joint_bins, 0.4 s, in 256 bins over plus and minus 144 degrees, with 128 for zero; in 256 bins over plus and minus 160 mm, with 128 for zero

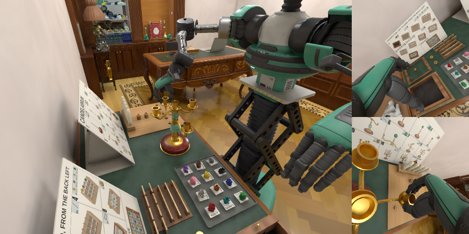R joints 91 40 -102 107 56 -95 100, 470 -168 197, -19 -11 -98, 82 -56 -9, 26, tips 17 28 124, 24 67 126, 6 70 125, -10 43 56, -22 41 51. L joints 120 107 -109 123 76 -66 18, 395 430 315, 0 1 -100, -100 0 0, 96, tips 15 12 123, 21 -106 124, 4 -106 125, -13 -107 122, -28 -104 102. Torso joints 342. Base. Camera 734 544 579, -34 -77 -53, -91 41 0

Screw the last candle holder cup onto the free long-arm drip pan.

130 142 125 136 125 157 89 69 128 128 128 128 129 128 128 126 128 128 128 128 128 128 128 128 128 128 128 128 128 128 255 128 128 128 128 128 128 128 128 128 128 128 128 128 128 128 128 128 128 128
